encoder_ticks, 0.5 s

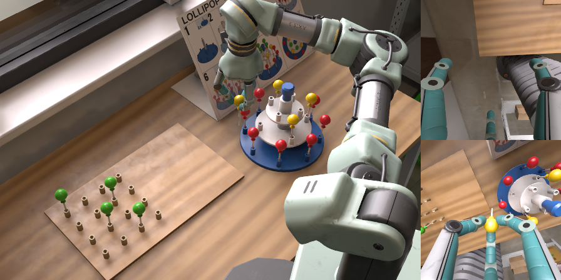R joints 123 95 -111 103 -135 128 -46, 320 -570 973, 0 0 -100, -99 -17 0, 20, tips 0 -17 146, 16 9 146, -15 9 146. L joints 116 41 -90 113 -107 121 -58, 414 180 1103, 0 0 -100, 0 -100 0, 142, tips 0 82 147, 71 -41 147, -71 -41 147. Torso joints 338. Base. Camera 87 348 1887, 21 -64 -74, -95 -31 0
3448,3127,789,3225,507,3505,1522,20,0,-17,146,16,9,146,-15,9,146,3364,2518,1025,3330,829,3428,1383,142,0,82,147,71,-41,147,-71,-41,147,338,0,0,2048

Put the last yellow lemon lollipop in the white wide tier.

3461,3204,761,3124,454,3478,1228,5,0,-11,143,7,4,142,-6,4,142,3363,2519,1024,3330,828,3427,1382,142,0,82,147,71,-41,147,-71,-41,147,338,0,0,2048
